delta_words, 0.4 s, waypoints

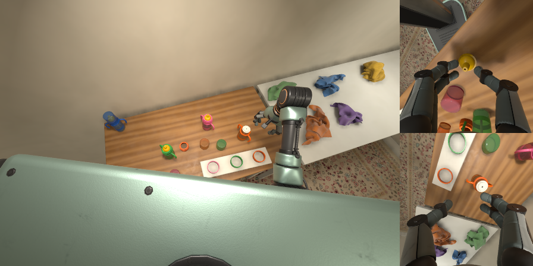R 295 626 322, -1 100 7, -69 -6 72, 51, tips 0 -35 145, 12 33 146, -12 34 146. L -218 827 68, 13 99 -7, -87 15 47, 28, tips 0 23 146, 12 -22 146, -12 -22 147. Base. Camera 874, 0 91 42, 100 0 0

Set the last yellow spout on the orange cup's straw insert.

R away 1 open 1t500500500i500500500m500500500 L down 15 tipleft 1 close 16t500490500i500508500m500510500 B500500500
